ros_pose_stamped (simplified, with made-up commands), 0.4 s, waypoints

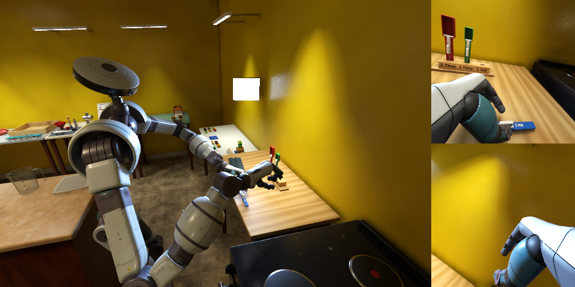R 684 -298 301, 71 12 -70, 69 12 72, 19, tips 21 31 153, 23 86 155, 8 55 93. L 637 -4 55, 3 -71 -71, -100 -5 1, 15, tips 21 -33 153, 23 -83 154, 8 -54 93. Base. Camera 296 -958 818, 18 89 -41, 97 -22 -5
right_pose: {position: {x: 0.6844, y: -0.2981, z: 0.3012}, orientation: {x: 0.594, y: 0.704, z: 0.296, w: 0.252}}
right_gripper: {position: 0.0191}
right_thumb: {thumb_x: 0.0211, thumb_y: 0.0306, thumb_z: 0.1532}
right_index: {index_x: 0.0225, index_y: 0.0856, index_z: 0.1551}
right_middle: {middle_x: 0.0083, middle_y: 0.0546, middle_z: 0.0929}
left_pose: {position: {x: 0.6375, y: -0.0045, z: 0.0546}, orientation: {x: 0.672, y: -0.634, z: 0.274, w: 0.269}}
left_gripper: {position: 0.0153}
left_thumb: {thumb_x: 0.0210, thumb_y: -0.0331, thumb_z: 0.1528}
left_index: {index_x: 0.0228, index_y: -0.0833, index_z: 0.1544}
left_middle: {middle_x: 0.0085, middle_y: -0.0543, middle_z: 0.0928}
base: {forward: 0.0000, left: 0.0000, turn_left: 0.000}

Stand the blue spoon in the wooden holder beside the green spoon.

right_gripper: {position: 0.0193}
right_thumb: {thumb_x: 0.0212, thumb_y: 0.0304, thumb_z: 0.1532}
right_index: {index_x: 0.0224, index_y: 0.0854, index_z: 0.1550}
right_middle: {middle_x: 0.0082, middle_y: 0.0547, middle_z: 0.0932}
left_pose: {position: {x: 0.6363, y: -0.0136, z: 0.0264}, orientation: {x: 0.663, y: -0.642, z: 0.270, w: 0.272}}
left_gripper: {position: 0.0154}
left_thumb: {thumb_x: 0.0210, thumb_y: -0.0329, thumb_z: 0.1528}
left_index: {index_x: 0.0227, index_y: -0.0836, index_z: 0.1544}
